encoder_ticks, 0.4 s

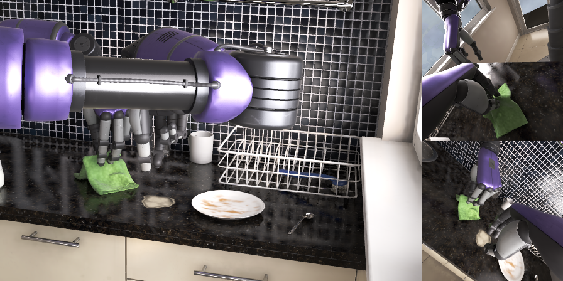R joints 88 16 -91 108 -121 62 -132, 629 143 137, 1 0 -100, 63 78 0, 34, tips 26 52 218, 41 112 220, 11 112 219, -17 70 116, -37 69 104. L joints 77 71 -84 112 112 -58 -53, 600 383 87, 1 -2 -100, -10 99 -2, 1, tips 26 -64 218, 42 -90 220, 11 -93 219, -18 -75 98, -39 -73 89. Torso joints 506. Camera -12 -1170 614, 52 81 -27, 85 -53 4
3053,2225,1010,3275,666,2757,548,34,26,52,218,41,112,220,11,112,219,-17,70,116,-37,69,104,2930,2855,1091,3321,3319,1390,1444,1,26,-64,218,42,-90,220,11,-93,219,-18,-75,98,-39,-73,89,506

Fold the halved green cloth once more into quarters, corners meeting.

3053,2224,1010,3274,666,2757,548,34,27,52,218,41,112,220,11,112,219,-17,70,116,-37,69,104,2979,2844,1106,3332,3360,1367,1484,0,29,-90,210,38,-76,215,10,-82,214,-18,-76,97,-38,-73,89,506
